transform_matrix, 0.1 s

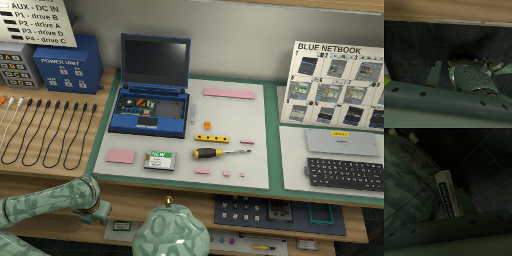R 224 -46 288, -24 15 -96, 82 -49 -29, 44. L 422 272 777, 1 -1 -100, -18 -98 1, 29. Base. Camera 29 -35 1842, 60 3 -80, 9 -100 3
right matrix: 0.512 0.824 -0.242 0.224 0.859 -0.489 0.153 -0.046 0.007 -0.287 -0.958 0.288; gripper: 0.044
left matrix: 0.984 -0.177 0.014 0.422 -0.177 -0.984 -0.009 0.272 0.015 0.007 -1.000 0.777; gripper: 0.029
base: 0.000 0.000 0.000

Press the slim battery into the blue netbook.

right matrix: 0.512 0.824 -0.241 0.224 0.859 -0.489 0.153 -0.046 0.008 -0.286 -0.958 0.284
